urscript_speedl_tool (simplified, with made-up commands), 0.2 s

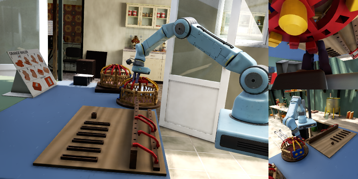R 19 242 1357, -18 92 -34, 89 0 -45, 9. Base. Camera 393, 2 21 98, 100 -7 0

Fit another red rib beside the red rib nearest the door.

speedl(in_tool([0.010, 0.001, 0.026, 0.00, 0.00, 0.00]), a=5)
rq_move(255)
set_base([0.000, 0.000, 0.00])
